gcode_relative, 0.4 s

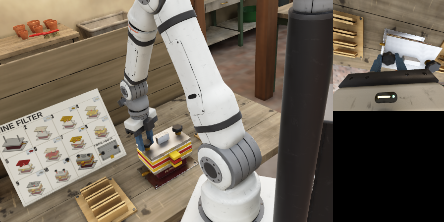R 396 -186 151, 1 0 -100, -27 -96 0, 37. Base. Camera -66 512 771, 39 -76 -52, -91 -38 -14

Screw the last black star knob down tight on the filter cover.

G91 G1 X0.0 Y0.1 Z0.0 A-0.5 B0.0 C-47.4 S27.6
